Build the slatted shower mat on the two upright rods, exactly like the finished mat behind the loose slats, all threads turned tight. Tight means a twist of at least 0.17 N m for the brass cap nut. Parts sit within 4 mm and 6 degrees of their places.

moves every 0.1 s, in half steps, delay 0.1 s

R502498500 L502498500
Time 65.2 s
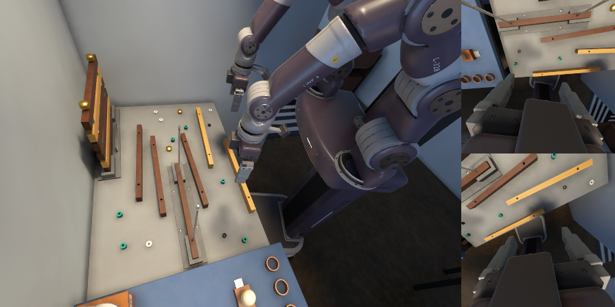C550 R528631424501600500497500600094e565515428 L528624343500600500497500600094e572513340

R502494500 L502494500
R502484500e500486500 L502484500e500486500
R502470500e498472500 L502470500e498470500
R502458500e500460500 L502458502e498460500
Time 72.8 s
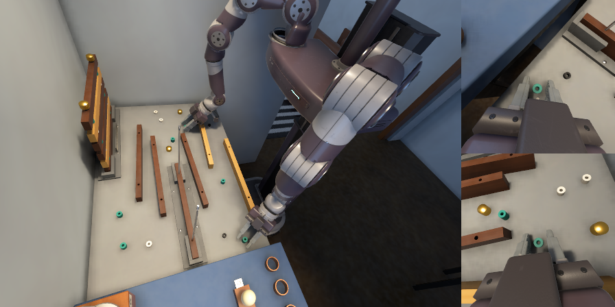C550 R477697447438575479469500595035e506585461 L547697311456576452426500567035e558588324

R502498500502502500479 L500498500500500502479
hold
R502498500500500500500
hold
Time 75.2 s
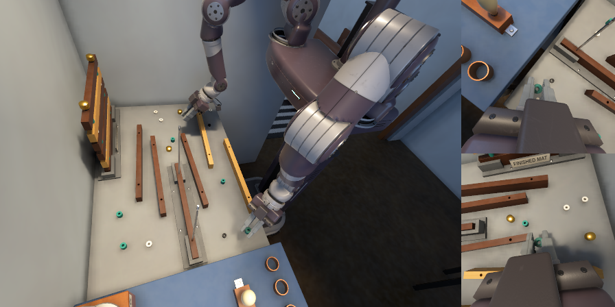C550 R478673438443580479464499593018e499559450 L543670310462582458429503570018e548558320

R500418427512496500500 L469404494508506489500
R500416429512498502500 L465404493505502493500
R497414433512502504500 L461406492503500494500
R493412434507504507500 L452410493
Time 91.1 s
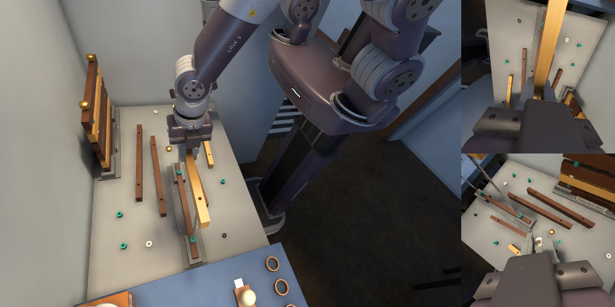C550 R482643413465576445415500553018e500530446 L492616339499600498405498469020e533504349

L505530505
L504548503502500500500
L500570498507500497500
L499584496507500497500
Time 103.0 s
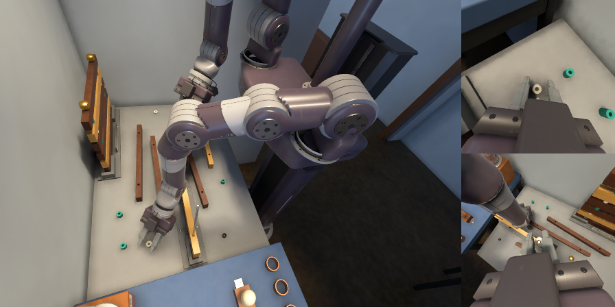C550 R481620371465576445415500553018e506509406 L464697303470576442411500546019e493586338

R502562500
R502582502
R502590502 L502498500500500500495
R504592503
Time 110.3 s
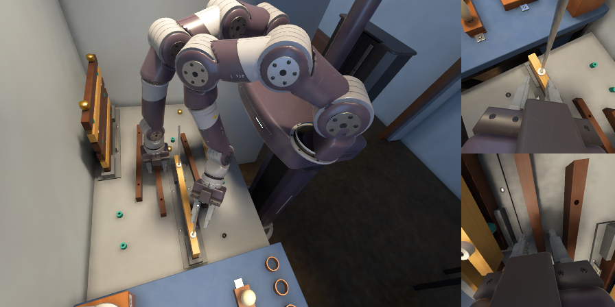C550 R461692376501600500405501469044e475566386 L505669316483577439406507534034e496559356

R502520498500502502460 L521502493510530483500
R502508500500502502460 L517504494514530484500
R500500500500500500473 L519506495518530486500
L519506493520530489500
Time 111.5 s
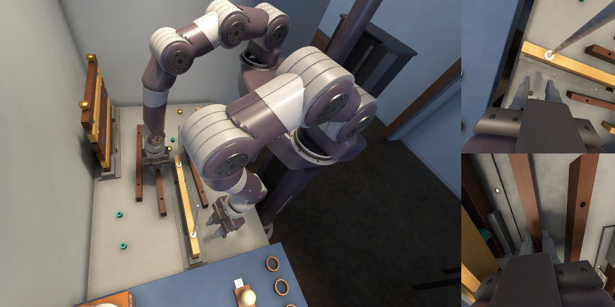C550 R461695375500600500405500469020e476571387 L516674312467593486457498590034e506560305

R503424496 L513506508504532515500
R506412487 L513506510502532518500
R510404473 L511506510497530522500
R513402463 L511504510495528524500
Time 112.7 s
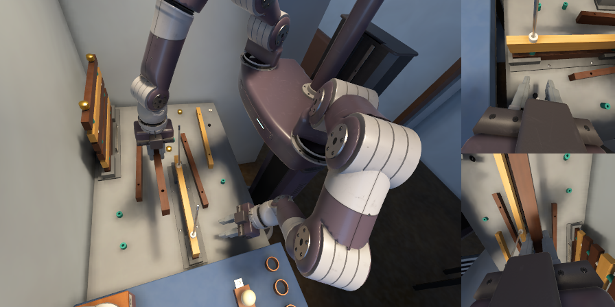C550 R469637353499600500405499468020e493522381 L525678314435576497495500600034e553581276

R542412459
R556420459
R568428463
R567444469
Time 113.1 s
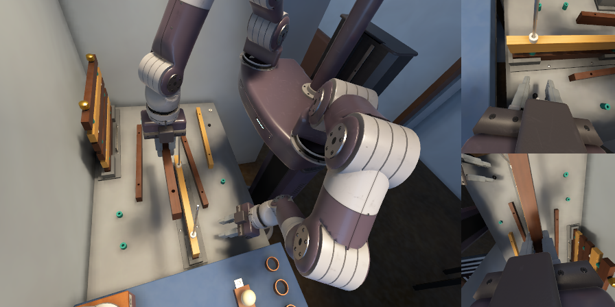C550 R480619344499600500405499469020e504510382 L524678314435576497495500600034e553581276

R562462476
R547480484
R529492492
R514498498
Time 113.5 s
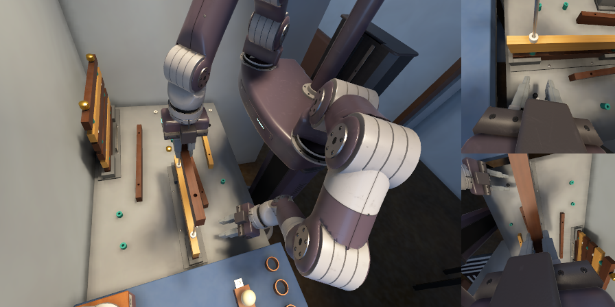C550 R492612339500600500405500469020e514505382 L524678314435576497495500600034e552581276

hold
L502498502
hold
hold
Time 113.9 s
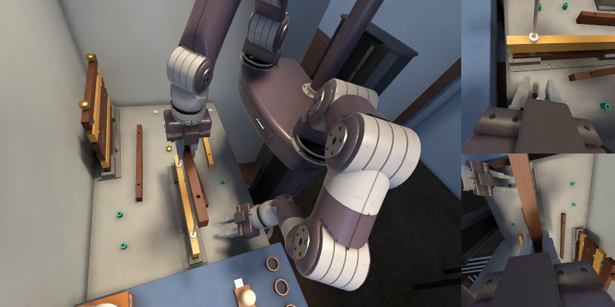C550 R492612339500600500405500469020e514505382 L525678314435576497495500600034e553581276

hold
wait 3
R505506509
R510514514500502500500
R509514511
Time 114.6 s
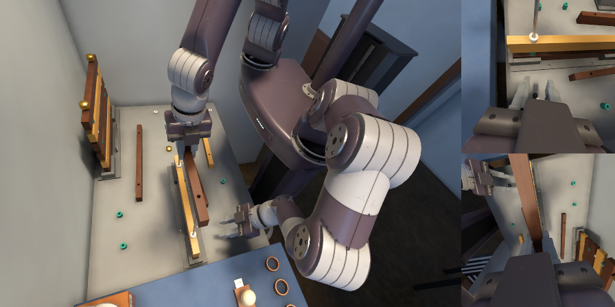C550 R493614340500600500405500469020e514505381 L525678314435576497495500600034e553581276

R503510505
R501510504
R500510502
R502510502501500504500
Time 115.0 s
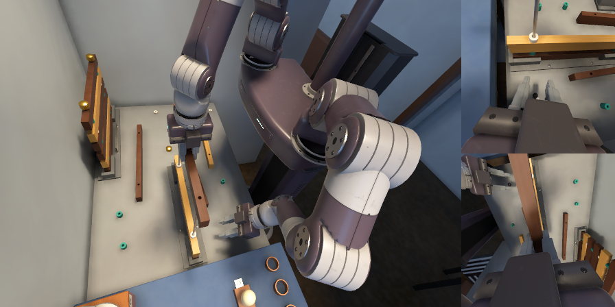C550 R493617340500600500405500470020e514506380 L525678314435576497495500600034e553581276

R504512503503500508500
R506524503501500506500
R506538501
R500558502497500495500
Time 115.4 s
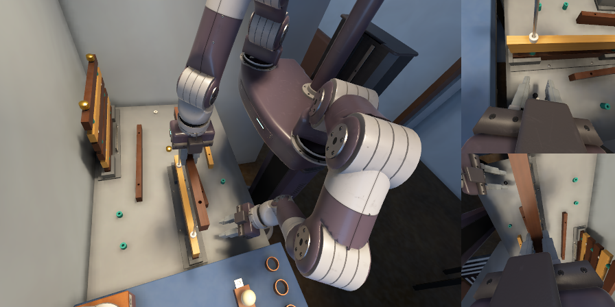C550 R494622340496600501405497470020e514509378 L525678314435576497495500600034e553581276

R497576504497500492500
R497584504
R500584502498500500500
R501584504
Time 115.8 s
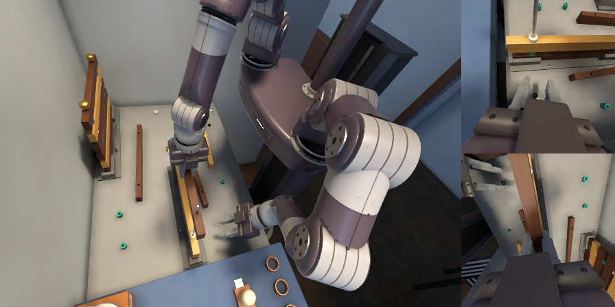C550 R493639340500600501405500470020e509520372 L524678314435576497495500600034e553581276

R501584504
R501584504
R502580502
R502568502
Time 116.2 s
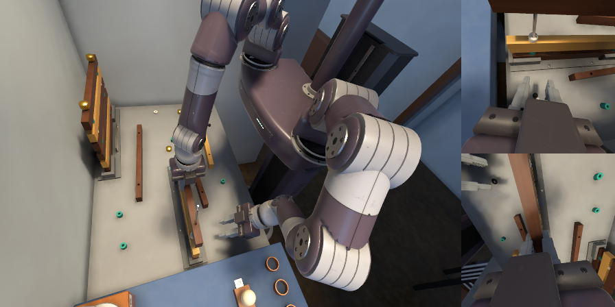C550 R493659340500600500405500470020e506535366 L525678314435576497495500600034e553581276

R502550502
R502530502
R502516502498500500515
hold
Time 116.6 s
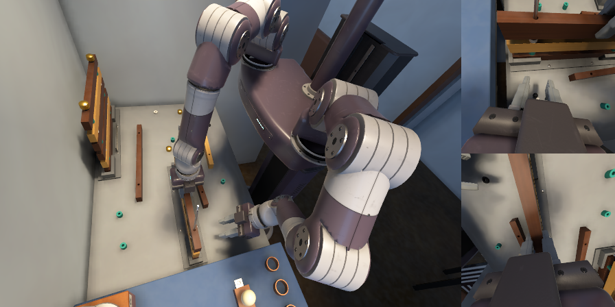C550 R493669340500600500405500470020e504546363 L525678314435576497495500600034e553581276

hold
R500498502
hold
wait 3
Re497498490 Le498500500
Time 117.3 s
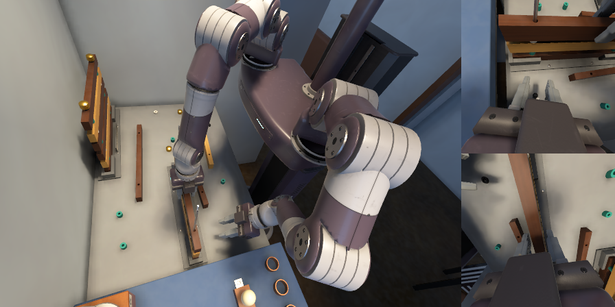C550 R493670340500600499405500470035e504547363 L525678314435576497495500600034e553581276

hold
R501494504 L500498502500502500500
R502480502 L494494503498506500500
R502464502 L487488508496512501500
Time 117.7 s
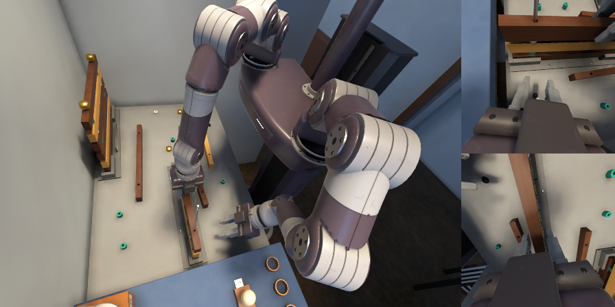C550 R493669340500600499405500470035e504546362 L524678314435576497496500600034e553580276

R503448505 L476478515496520501500
R511446512500498502500 L465466519496528501500
R525466524497494504500 L460458529498532498500
R538488531494490503500 L461454533501532494500
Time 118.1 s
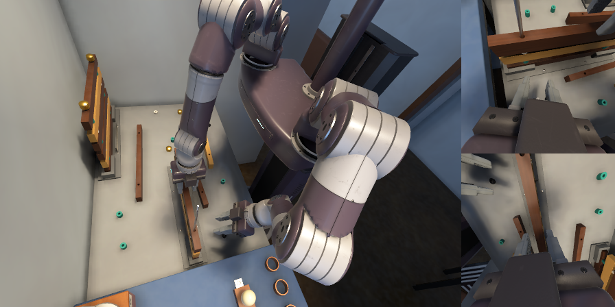C550 R494659341499600499405499469035e505537364 L519674316434575505510503599034e541575278

R534502531489490505500 L468460530501524492500
R534510529486490502500 L474466527501516490500
R537514525484490500500 L474468525504514488500
R543520528480490497500 L464464529502514486500
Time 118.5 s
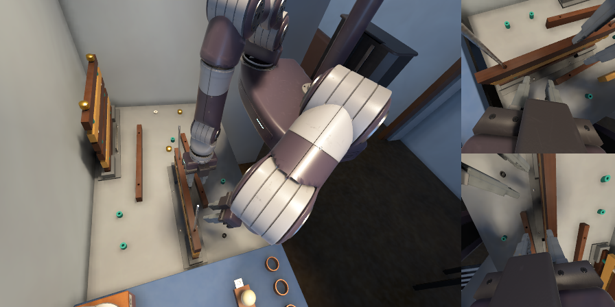C550 R501659348497600491407493463035e508534364 L511665323442579517529501596034e523560287

R551530539477488493500 L448456539500514482500
R554534546474486486500 L433458545498510484500
R554536548472486480500 L420472541494502487500
R552538546473486476500 L409490534493494491500
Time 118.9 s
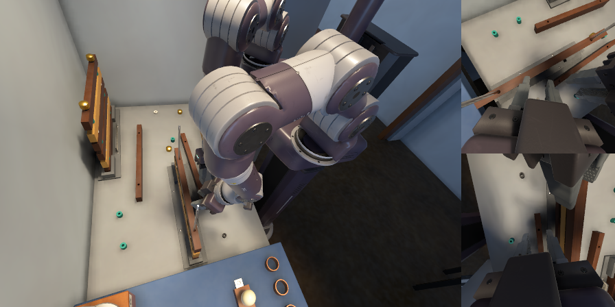C550 R511665355503597475411491456035e506541364 L500656330454586522537496593034e507542308

R549538543475488474500e429590519 L404506525497488495500e481484550
R545538538475488476500 L405522515498482500500e470512560
R544538534473490478500 L406534507496476501500e463530551
R540540534472492480500 L409540502495476503500
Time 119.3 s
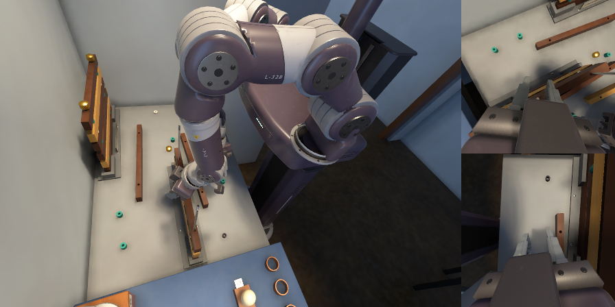C550 R523675365525586456415498447035e490565371 L476658336456589514526498596034e497540329

R538546533478496483500 L410544496497476506500
R531544526486498488500 L411544490499474510500
R518534517493500495500 L412544482500474512500
R509520509 L413546474500478514500
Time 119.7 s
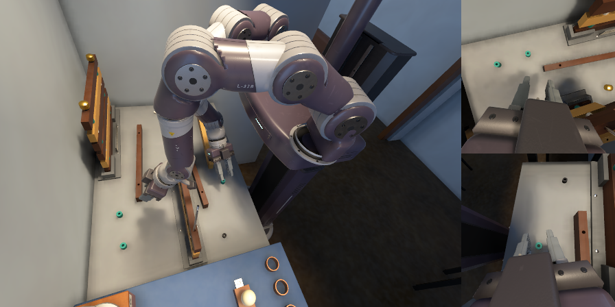C550 R530685371536576445416500445035e484582381 L455668335450586504507500600034e492552334

L416548466500482518500
L428548468499486520500
L444550478498492518500
L463546487496498516500
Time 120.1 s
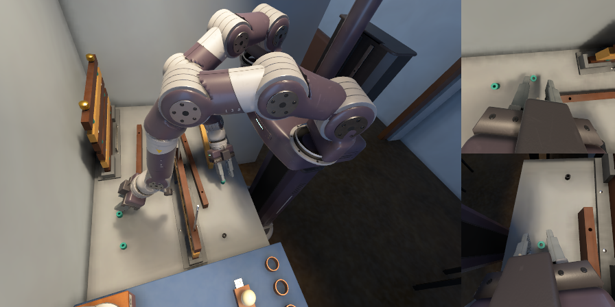C550 R531686371536575445416500445035e484583382 L438678330441581498496499600034e491565333

L483532494496500512500
L495516495499500506500
L500506498
hold
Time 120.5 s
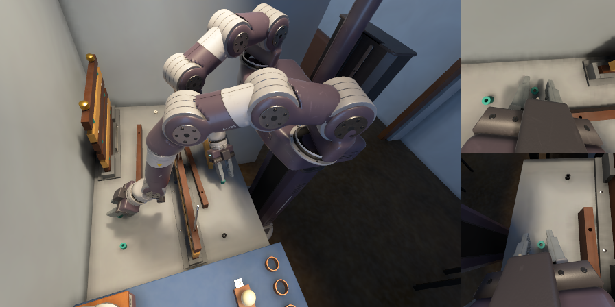C550 R531686371536575445416500445035e484583381 L432685329435576497495500600034e492577333

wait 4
R502500500
hold
hold
hold
R500518502 L502516500
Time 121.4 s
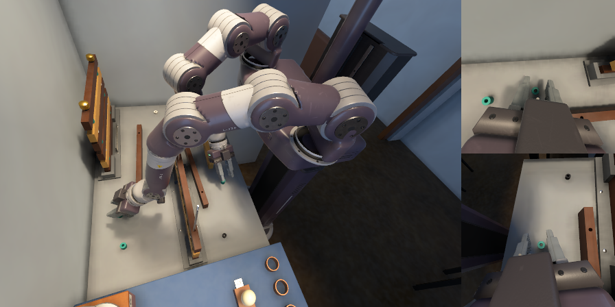C550 R531686371536575445416500445035e484583381 L432686328435576497495500600034e492577333

R497536504 L504534501
R497540504 L506540501
R497536504 L504536501
R500526502 L504524501
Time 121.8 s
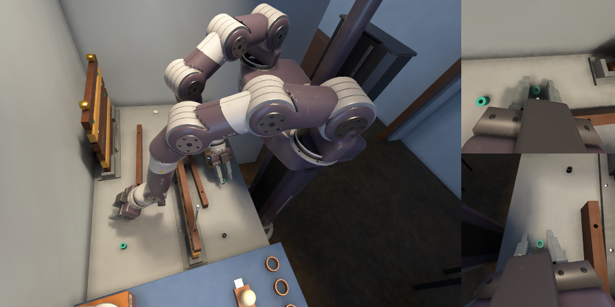C550 R530693372536575445416500445035e485589384 L432692328435576497495500600034e494584333

R500514500 L504512501
R502506502 L502504500
hold
hold
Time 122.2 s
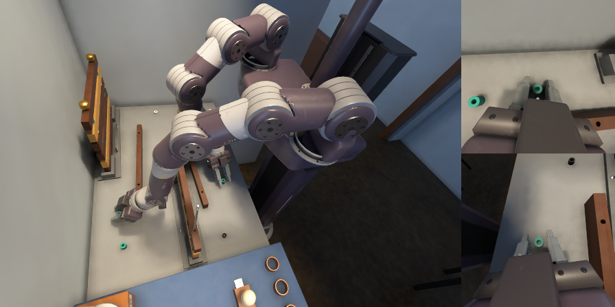C550 R530697372536575445416500445035e485592385 L432696328435576497495500600034e495588333

R500498500500500500479 L502498502500500500479
hold
hold
L502498500
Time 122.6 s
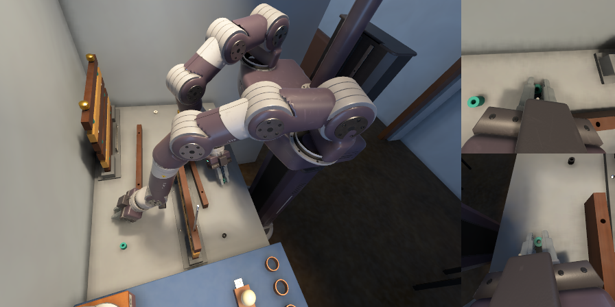C550 R530697372536575445416500445018e485592385 L432696328435576497495500600018e495588333

hold
R502498500500500500494 L502498500500500500494
hold
R502500500
hold
R502496500 L502496500
R502484500 L502484500
R502470500 L500466500
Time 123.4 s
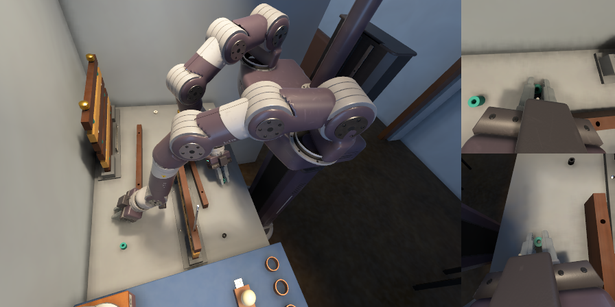C550 R530696372536575445416500445018e485591384 L433695328435576497495500600018e495587333

R502444500 L500440500
R500422500500500498500 L504418499498502498500
R494408497501502496500 L514404490498510498500
R489400492501502494500 L523402479496518497500
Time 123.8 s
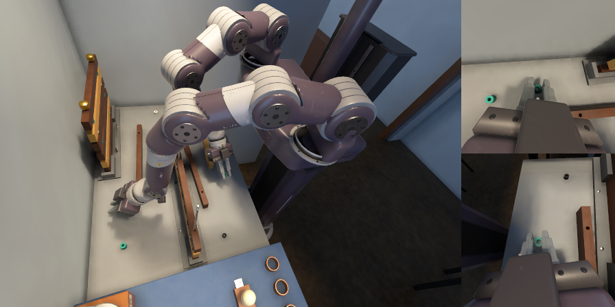C550 R529683372536576445416501446018e483582383 L433681328435576497496501600018e492575333

R484396488499506490500 L530408474496526497500
R476398483498508488500 L534418472496534499500
R470400480496506485500 L538422471498536502500
R469402478496502485500 L544422472499536504500
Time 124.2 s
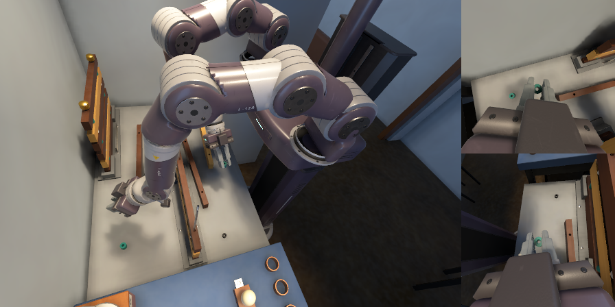C550 R524657368539572443413507450018e478553385 L441659321436576510521504598018e495549320

R469404476497498492500 L552420475499538506500
R467404477 L558420476501538506500
R458406484500504500500 L567420479501538504500
R446412493502512502500 L575422486502536502500
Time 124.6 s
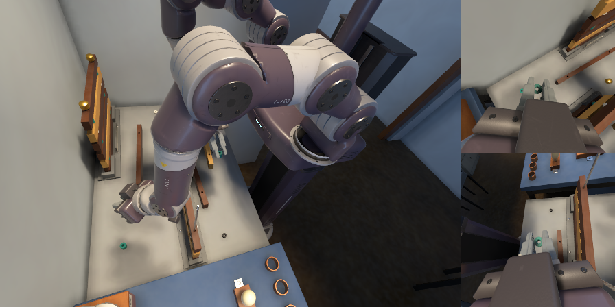C550 R515636363540571442413510451018e481528391 L454642315439574527547506588018e505533307

R433420505503518506500 L580426491502536500500
R423426516505524507500 L586432494502536500500
R416432521505530509500 L591436496500534498500
R414440523503532510500 L593438497499530496500
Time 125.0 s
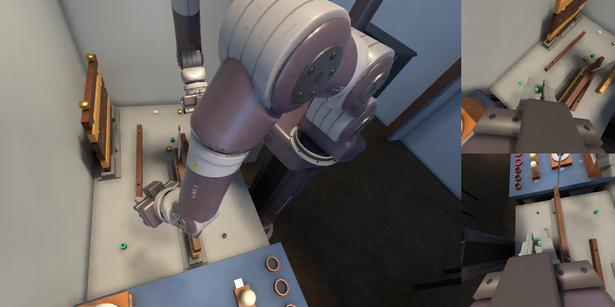C550 R499620366526574438405506468018e488508404 L473627313447574542568506573018e518518300

R420454523501528510500 L594442493499520496500
R430468523501522510500 L592444490501508496500
R451486518499516506500 L582452491503496494500
R474502511500508502500 L570464493505486493500
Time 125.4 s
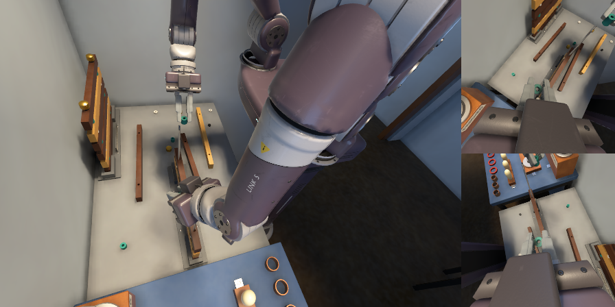C550 R485613369511575435401500484018e491502412 L491616311452575545573505568018e530508299

R489506505 L547482494507486495500
L527496498505492497500
L512502500
hold
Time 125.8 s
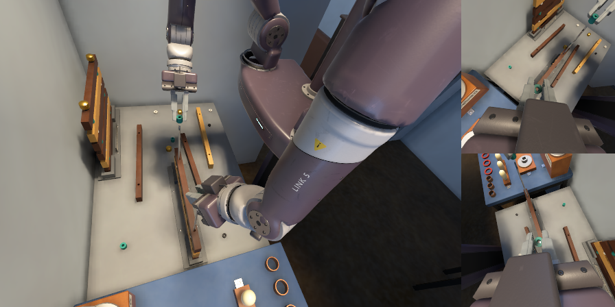C550 R483614370509575435401500486018e490503413 L500613310451575544567500574018e538503299

R502498502
hold
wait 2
R500508500 L505504495
R500518500 L507510491
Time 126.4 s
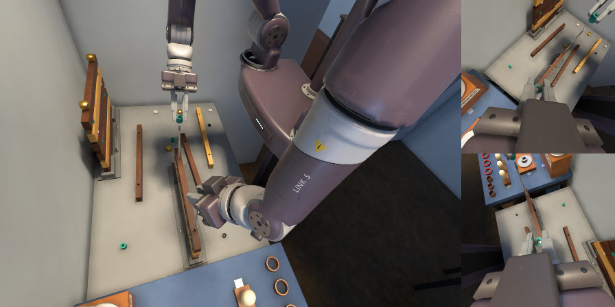C550 R483614370509575435401500486018e490503413 L500613310451576544567500574018e538503299

R502518500500502500500 L505510493
R502512502 L502510498
R502510502 L502510502
R502514502 L502508502
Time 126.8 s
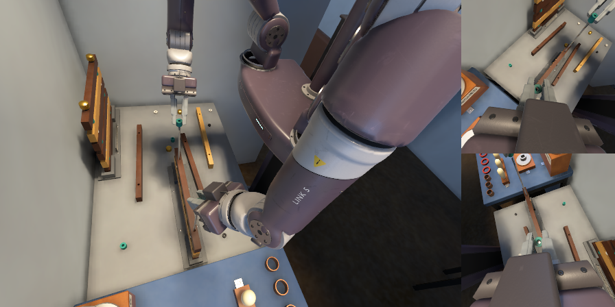C550 R483618370509575435401500486018e487506412 L500616308451575544567500574018e538506296

R502526502 L502510502
R502540502 L502514502
R500560502 L502526502
R502580502 L502540502
